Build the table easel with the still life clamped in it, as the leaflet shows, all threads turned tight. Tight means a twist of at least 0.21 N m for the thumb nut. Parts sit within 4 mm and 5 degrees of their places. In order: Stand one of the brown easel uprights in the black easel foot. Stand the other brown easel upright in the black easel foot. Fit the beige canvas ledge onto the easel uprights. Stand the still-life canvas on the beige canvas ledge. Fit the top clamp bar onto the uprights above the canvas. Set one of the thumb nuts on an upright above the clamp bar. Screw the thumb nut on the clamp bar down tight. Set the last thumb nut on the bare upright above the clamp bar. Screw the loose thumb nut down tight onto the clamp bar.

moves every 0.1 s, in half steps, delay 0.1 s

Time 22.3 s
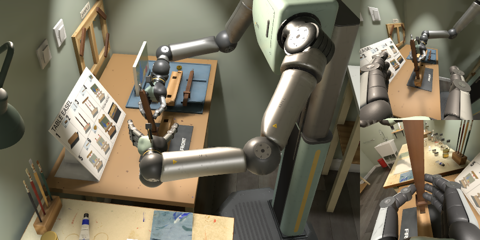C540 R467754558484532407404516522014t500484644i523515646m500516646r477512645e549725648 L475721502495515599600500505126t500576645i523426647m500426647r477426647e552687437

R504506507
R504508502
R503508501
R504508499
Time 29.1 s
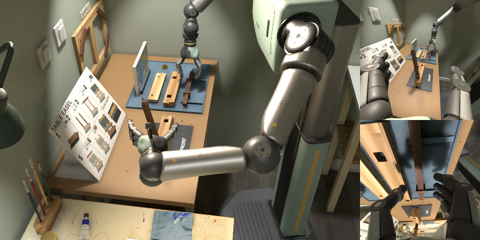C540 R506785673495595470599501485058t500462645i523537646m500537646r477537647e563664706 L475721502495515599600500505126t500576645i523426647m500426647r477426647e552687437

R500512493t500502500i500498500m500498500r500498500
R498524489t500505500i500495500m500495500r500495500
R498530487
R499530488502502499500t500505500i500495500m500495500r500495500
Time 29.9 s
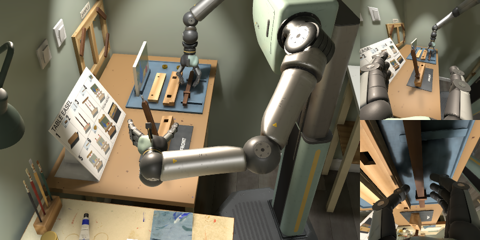C540 R505795669495595471599500484042t500469645i523528647m500529646r477528647e564676703 L475721502495515599600500505126t500576645i523426647m500426647r477426647e552687437

R500518493t500505500i500495500m500495500r500495500
R501516494t500505500i500495500m500495500r500495500
Rt500505500i500495500m500495500r500495500
Rt500505500i500495500m500495500r500495500
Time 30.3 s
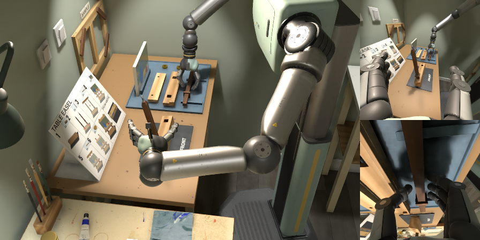C540 R505799668495595471599500484031t500475645i523523646m500523646r477523647e564681701 L475721502495515599600500505126t500576645i523426647m500426647r477426647e552687437

R502498499t500505500i500495500m500495500r500495500
Rt500505500i500495500m500495500r500495500
Rt500505500i500495500m500495500r500495500
Rt500505500i500495500m500495500r500495500
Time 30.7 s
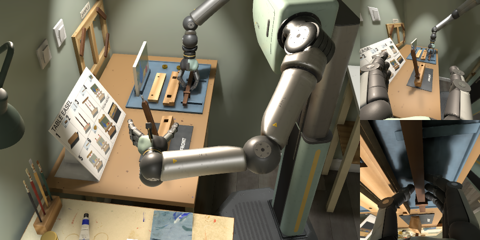C540 R504799668495595471599500484020t500480645i523517647m500517646r477517647e564681701 L475721502495515599600500505126t500576645i523426647m500426647r477426647e552687437

Rt500501500i500495500m500495500r500498500
Rt500507498i500497499m500498499r500497499
Rt500518492i500492497m500493497r500491497
Rt500529485i500487494m500487494r500486494
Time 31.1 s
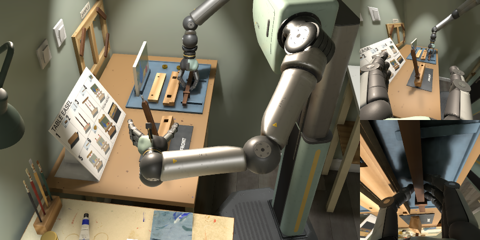C540 R504799668495595471599500484017t500481646i523515647m500515647r477515647e564681701 L475721502495515599600500505126t500576645i523426647m500426647r477426647e552687437

Rt500530483i500485493m500485493r500484493
Rt500529484i500484493m500484493r500483493
R503488501t500528485
R503470501
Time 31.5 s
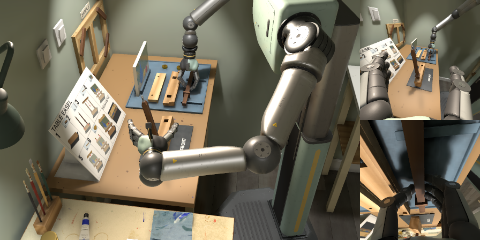C540 R504799668495595471599500484014t500483644i523515646m500515646r477515647e564681701 L475721502495515599600500505126t500576645i523426647m500426647r477426647e552687437

R502448499
R501428497
R494418492495512496500
R490416478488530486500
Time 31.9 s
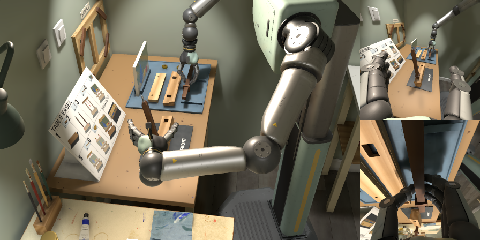C540 R504787668495595471598500482014t500483644i523515646m500515646r477515647e564672704 L475721502495515599600500505126t500576645i523426647m500426647r477426647e552687437

R484432465482544481500
R480454458480554477500
R480468456479560476500
R480472456479560476500
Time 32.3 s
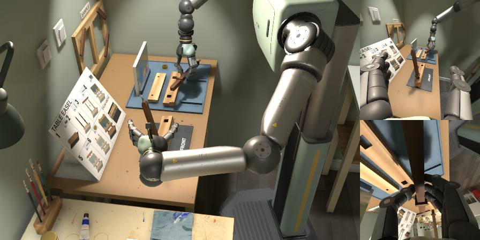C540 R500774660496592460585482451014t500483644i523515646m500515646r477515647e563665705 L475721502495515599600500505126t500576645i523426647m500426647r477426647e552687437

R482474454478558474500
R481474453477558472500
R478472452477558469500
R481472453476556468500
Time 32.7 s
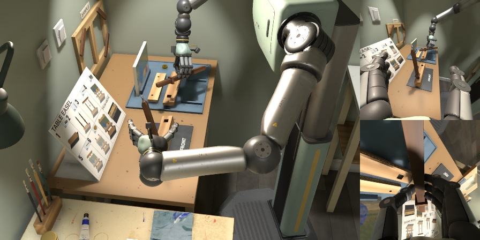C540 R495769650493585447550457425014t500483644i523515646m500515646r477515647e563668705 L475721502495515599600500505126t500576645i523426647m500426647r477426647e552687437

R479472454478554467500
R478472452476554463500
R478472452475550462500
R479472454476548461500
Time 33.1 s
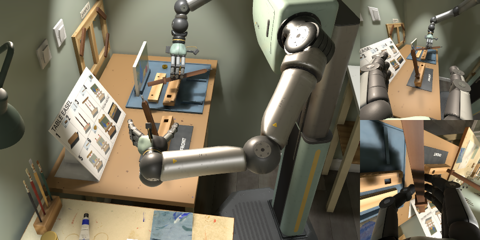C540 R490763639491576436504436423014t500483644i523515646m500515646r477515647e564675703 L475721502495515599600500505126t500576645i523426647m500426647r477426647e552687437

R479472454475548459500
R480472451474546457500
R480472451473544456500
R480472451474542453500
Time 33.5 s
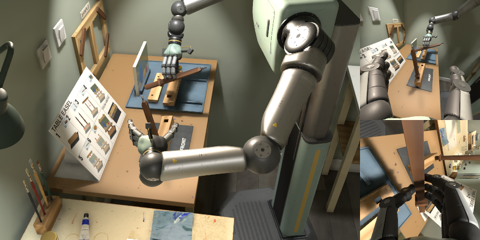C540 R485757629489567426458429443014t500483644i523515646m500515646r477515647e563684699 L475721502495515599600500505126t500576645i523426647m500426647r477426647e552687437

R477470451474540450500
R477470451474538450500
R477472451474536450500
R479472449475534447500
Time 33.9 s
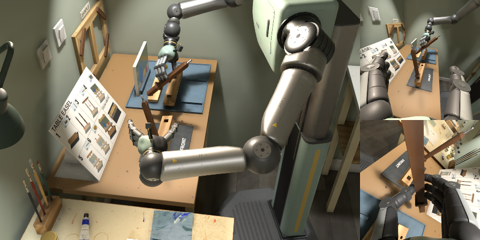C540 R480751618488555418422444474014t500483644i523515646m500515646r477515647e561694693 L475721502495515599600500505126t500576645i523426647m500426647r477426647e552687437

R479472449474530446500
R478472452474528446500
R478474452473528444500e474532464
R478474452473526444500e478524471
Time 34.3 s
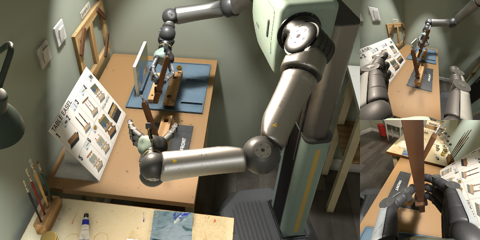C540 R474745607488543410402479503014t500483644i523515646m500515646r477515647e556703686 L475721502495515599600500505126t500576645i523426647m500426647r477426647e552687437

R487492458478522452500
R495522467483518463500
R503540479487512477500
R509542492
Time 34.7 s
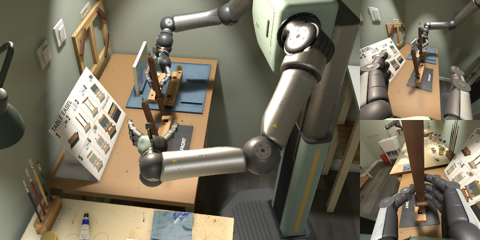C540 R471747598487532406403513518014t500483644i523515646m500515646r477515647e554709679 L475721502495515599600500505126t500576645i523426647m500426647r477426647e552687437

R509530499499502498500
R506514501
R503502501
hold
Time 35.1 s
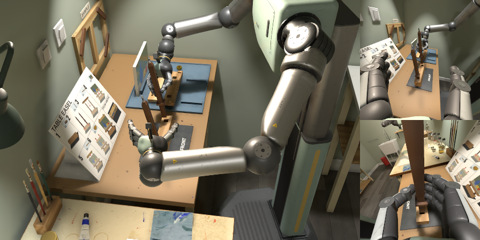C540 R472752598486531406403515520014t500483644i523515646m500515646r477515647e555711677 L475721502495515599600500505126t500576645i523426647m500426647r477426647e552687437

hold
R503500501t500527486r500482492
R503504501
R504508499
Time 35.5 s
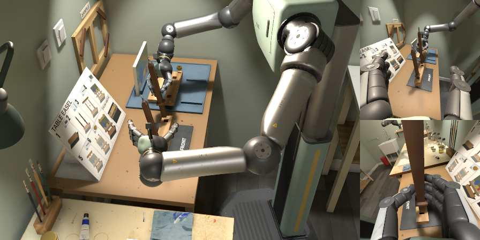C540 R472752598486531406403515520014t500483644i523515646m500515646r477515647e555711677 L475721502495515599600500505126t500576645i523426647m500426647r477426647e552687437

R503508498502502499500
R503508498
R503508498
R504510499
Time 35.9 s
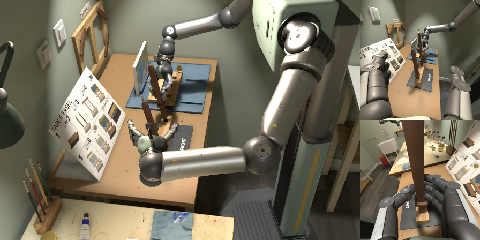C540 R473755597485532406403515521014t500483644i523515646m500515646r477515647e555712676 L475721502495515599600500505126t500576645i523426647m500426647r477426647e552687437

R504508499
R504508499
R504510499
R504510499
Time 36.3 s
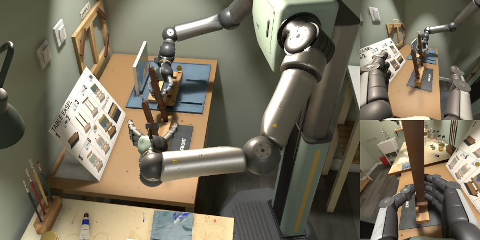C540 R473757597485532406403515521014t500483644i523515646m500515646r477515647e555712676 L475721502495515599600500505126t500576645i523426647m500426647r477426647e552687437

R504508499
R504508499
R506510501i500483492
R504510502
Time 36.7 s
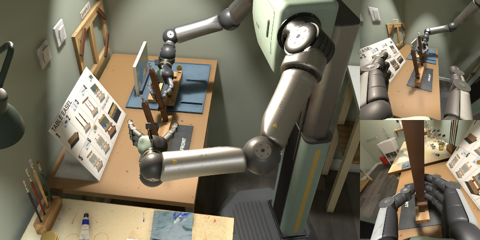C540 R473759597485532406403516520014t500483644i523515646m500515646r477515647e555713675 L475721502495515599600500505126t500576645i523426647m500426647r477426647e552687437

R503510501
R504508499
R504508499
R506510501
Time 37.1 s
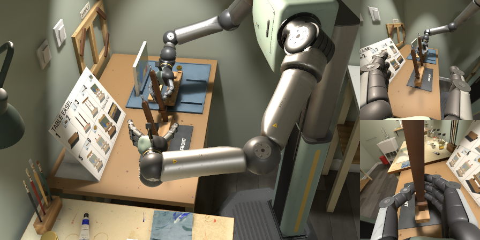C540 R474762597485532406403516520014t500483644i523515646m500515646r477515647e555713674 L475721502495515599600500505126t500576645i523426647m500426647r477426647e552687437

R506510501
R504510499
R503508501
R503508501
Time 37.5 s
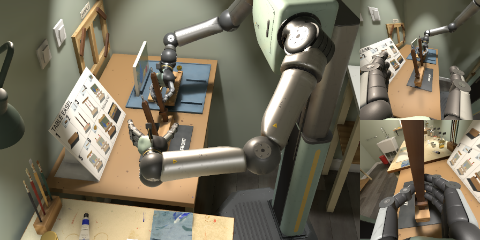C540 R474764597485532406403516520014t500483644i523514646m500515646r477515647e555713674 L475721502495515599600500505126t500576645i523426647m500426647r477426647e552687437

R503508501
R504508499
R506508501
R506510501
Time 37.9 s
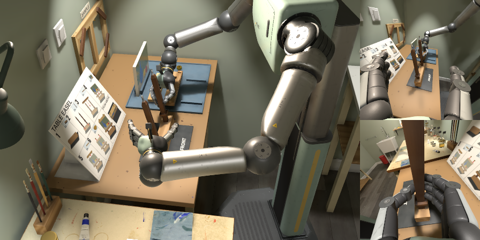C540 R475766597485532406403516520014t500483644i523515646m500515646r477515647e554714673 L475721502495515599600500505126t500576645i523426647m500426647r477426647e552687437

R503510501
R503508501
R503508501
R504506499
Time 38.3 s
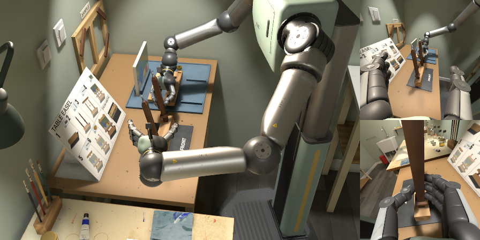C540 R475769597485532406403516520014t500483644i523515646m500515646r477515647e554714673 L475721502495515599600500505126t500576645i523426647m500426647r477426647e552687437

R506506501
R503498501
hold
hold
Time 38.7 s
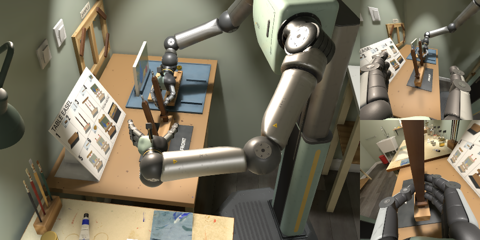C540 R475769597485532406403516520014t500483644i523515646m500515646r477515646e554714673 L475721502495515599600500505126t500576645i523426647m500426647r477426647e552687437

hold
hold
hold
R502498503t500515494i500490497m500491497r500490496
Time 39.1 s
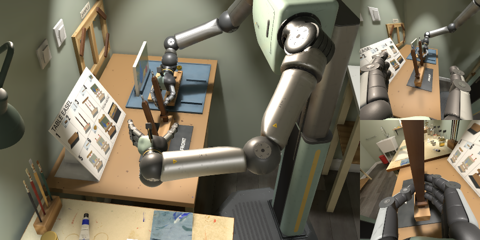C540 R475769597485532406403516520014t500483644i523515646m500515646r477515646e554714673 L475721502495515599600500505126t500576645i523426647m500426647r477426647e552687437

Rt500501500i500499500m500499500r500499500
R502498503t500499500i500501500m500501500r500501500
hold
Rt500500499i500501499m500501499r500501499
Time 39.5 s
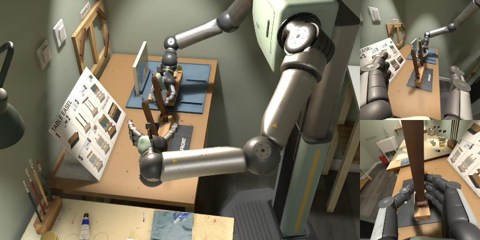C540 R475769597485532406403516520018t500481645i523516647m500516647r477516647e554714673 L475721502495515599600500505126t500576645i523426647m500426647r477426647e552687437

R502498503
R505492518t500496500i500504500m500504500r500504500
R509486535t500491500i500509500m500509500r500509500
R511482553502498503500t500488500i500511500m500511500r500512500
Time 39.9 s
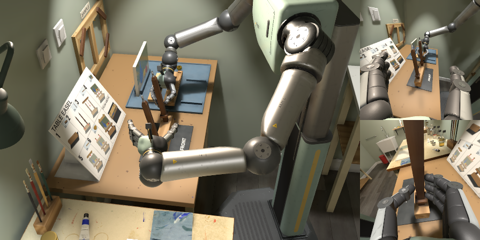C540 R475768600485532406403515521022t500479644i523519646m500519646r477519646e554713674 L475721502495515599600500505126t500576645i523426647m500426647r477426647e552687437

R514480565504492509500t500487500i500512500m500512500r500512500
R512484566513480523500t500488500i500512500m500512500r500512500
R510492558521470536500t500488500i500512500m500512500r500512500
R507498551527462544500t500488500i500512500m500512500r500512500
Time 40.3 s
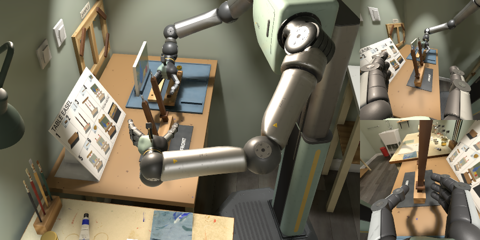C540 R478765613491537408401502511050t500465645i523533646m500533646r477533647e554707681 L476721502495515599600500505126t500576645i523426647m500426647r477426647e552687437

R507502543529458548500t500487500i500512500m500512500r500512500e461446528
R508502541530458550500t500487500i500512500m500512500r500512500e467442529
R509502539529458548500t500487500i500512500m500512500r500512500
R512500540529454548500t500487500i500512500m500512500r500512500
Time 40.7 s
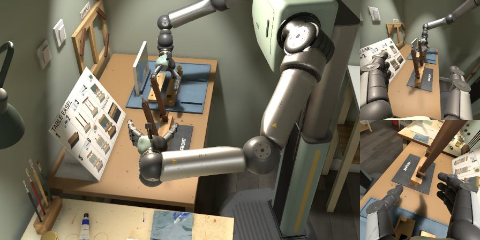C540 R479766623501555417408468478078t500451645i523547646m500547646r477547647e547695688 L475721502495515599600500505126t500576645i523426647m500426647r477426647e552687437

R511502538527454544500t500489500i500510500m500510500r500510500
R509502539526454543500t500493500
R509504539528452542500
R509504539526448540500
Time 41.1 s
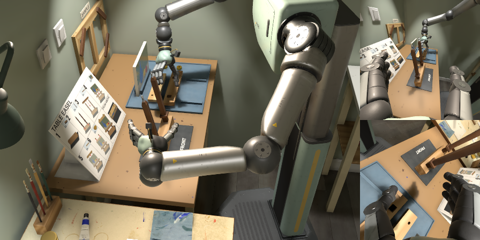C540 R481767632506573432437450441100t500440645i523558647m500558647r477558647e544686692 L475721502495515599600500505126t500576645i523426647m500426647r477426647e552687437

R509502539525448538500
R510502541527446537500
R510504541528444535500
R510504541526444533500
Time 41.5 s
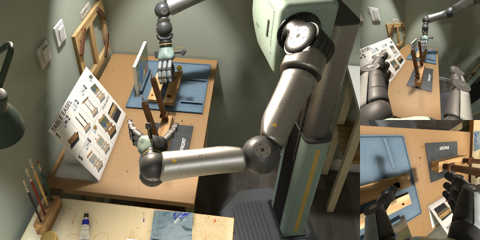C540 R483768642507587451481453414101t500440645i523558647m500559647r477559647e544680695 L475721502495515599600500505126t500576645i523426647m500426647r477426647e552687437

R511504543525442531500
R511504543525442527500
R513506544527440523500
R511506546528440520500
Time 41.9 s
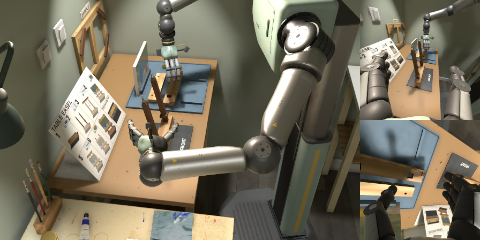C540 R484770652505596472529471409102t500439645i523558647m500559647r477559647e545675697 L475721502495515599600500505126t500576645i523426647m500426647r477426647e552687437

R513506544528438520500
R513508544528438517500
R511514543527442516500
R508536533520456513500
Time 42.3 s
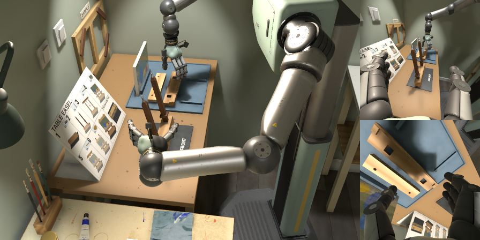C540 R486772662499600494570496429102t500439645i523559647m500559647r477559647e546672699 L475721502495515599600500505126t500576645i523426647m500426647r477426647e552687437

R507556524513470508500
R503556512508484504500
R501544504
R500522500
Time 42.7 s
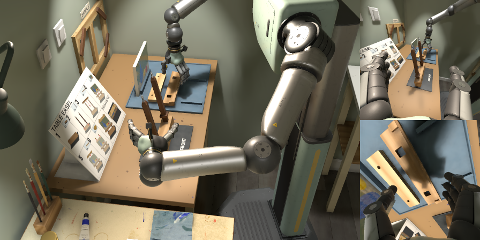C540 R487783667495600502583506444102t500439645i523559647m500559647r477559647e547675698 L475721502495515599600500505126t500576645i523426647m500426647r477426647e552687437

hold
R502498499
hold
hold
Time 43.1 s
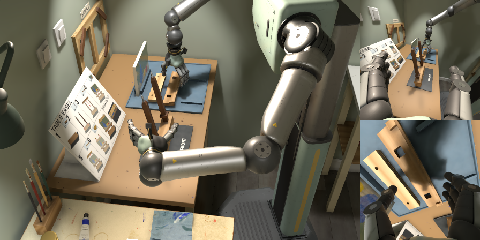C540 R486785667494600502583506444102t500439645i523559647m500559647r477559647e547676698 L475721502495515599600500505126t500576645i523426647m500426647r477426647e552687437

hold
hold
R501498497
hold
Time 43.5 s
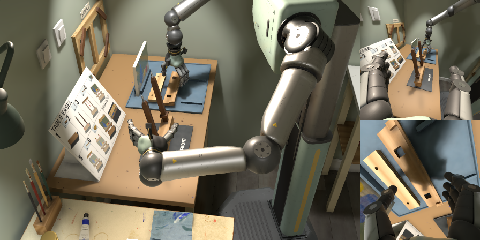C540 R486785667494600502582506444102t500439645i523559647m500559647r477559647e547677698 L475721502495515599600500505126t500576645i523426647m500426647r477426647e552687437

hold
hold
R503514501t500506500i500496500m500496500r500497500
R503528501t500507500i500495500m500495500r500496500
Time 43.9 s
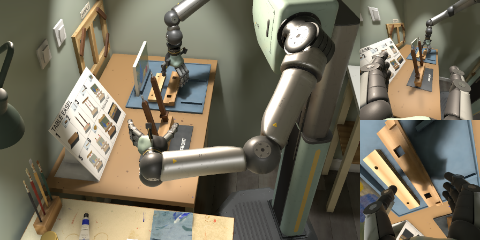C540 R486785667494600502582506444101t500440645i523558647m500558647r477559647e547677697 L475721502495515599600500505126t500576645i523426647m500426647r477426647e552687437

R502532499i500495500m500495500r500496500
R501530502498500501500t500502500i500495500m500495500r500495500
R502528499t500501500i500495500m500495500r500495500
R503524501t500501500i500495500m500495500r500495500
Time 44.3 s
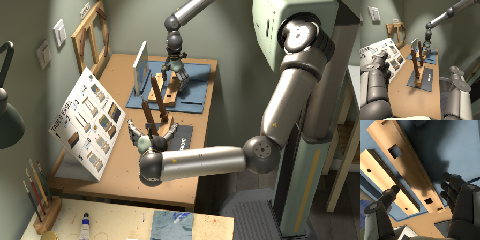C540 R486792667494600502582505444090t500445645i523552646m500552646r477553647e546680696 L475721502495515599600500505126t500576645i523426647m500426647r477426647e552687437

R500522500t500502500i500495500m500495500r500495500
R500522500t500503500i500495500m500495500r500495500
R500520500t500504500i500495500m500495500r500495500
R503516501t500504500i500495500m500495500r500495500
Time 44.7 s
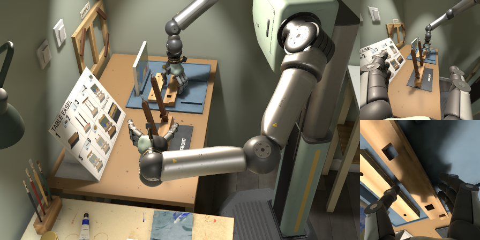C540 R486798667494600501582505444082t500447645i523546646m500547646r477548647e545683694 L475721502495515599600500505126t500576645i523426647m500426647r477426647e552687437

R502508499t500505500i500495500m500495500r500495500
R502502499t500505500i500495500m500495500r500495500
Rt500505500i500495500m500495500r500499500
Rt500504500i500495500m500495500r500501500
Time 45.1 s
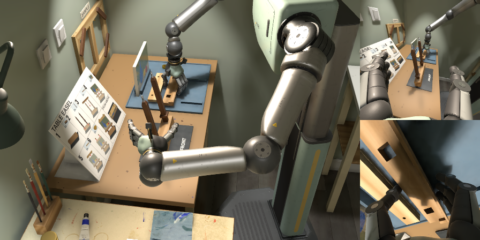C540 R486799667494600501582505444072t500452645i523541646m500541646r477543647e545685693 L475721502495515599600500505126t500576645i523426647m500426647r477426647e552687437

Rt500499500i500495500m500495500
Rt500499500i500495500m500495500
Ri500495500m500495500
Ri500495500m500495500
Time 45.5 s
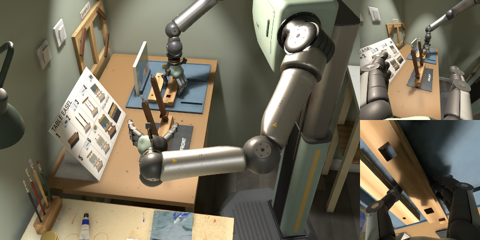C540 R486799667494600501582506444065t500452645i523535646m500535646r477544647e545685693 L475721502495515599600500505126t500576645i523426647m500426647r477426647e552687437

Ri500495500m500495500
Ri500495500m500495500
Ri500495500m500501500
Ri500495500m500501500
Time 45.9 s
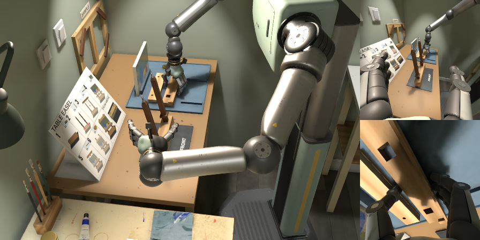C540 R486799667494600501582506444062t500452645i523530647m500531647r477544647e545685693 L475721502495515599600500505126t500576645i523426647m500426647r477426647e552687437

Ri500495500
Ri500495500
Ri500495500
Ri500495500
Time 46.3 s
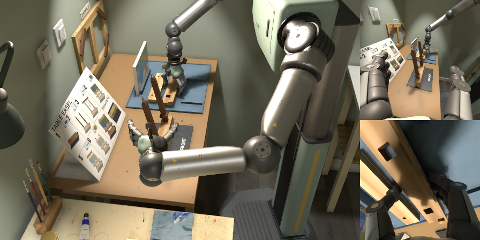C540 R486799667494600501582506444063t500452645i523524646m500533647r477544647e545685693 L475721502495515599600500505126t500576645i523426647m500426647r477426647e552687437

Ri500495500
Ri500499500
Rt500513499i500495498m500494499r500494500
Rt500526496i500490496m500488497r500487499
